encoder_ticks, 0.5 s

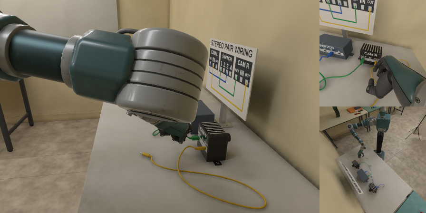R joints 77 66 -108 117 -160 63 -42, 540 -260 96, 36 28 -89, 64 -77 2, 12, tips 18 28 106, 17 66 108, 6 43 74, -10 40 66, -22 39 60. Torso joints 737. Base. Camera 9 -636 463, 71 59 -37, 64 -77 0
2921,2800,825,3374,226,2769,1567,12,18,28,106,17,66,108,6,43,74,-10,40,66,-22,39,60,737,0,0,2048

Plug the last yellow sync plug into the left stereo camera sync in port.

2942,2864,781,3365,197,2519,1384,12,17,27,106,17,66,108,6,43,74,-10,40,65,-21,39,60,739,0,0,2048
